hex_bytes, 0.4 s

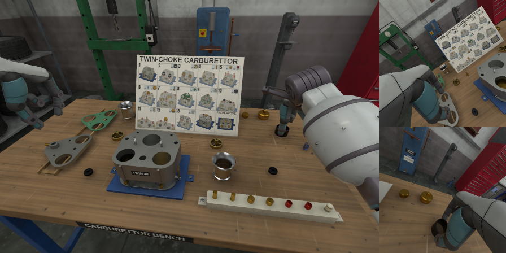R 361 407 557, 2 100 3, 56 -4 83, 26, tips 21 25 153, 22 90 154, 9 54 92. L -370 239 384, 0 100 1, -19 1 -98, 23, tips 21 -28 153, 23 -88 154, 9 -54 93. Camera 1284, -1 59 81, 100 1 0

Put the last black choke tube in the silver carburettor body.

7FD7FA7C3800800800EBE80E8A87D681F75E7D78017FE7C0801800800800800800CEE800800800800800800800800800
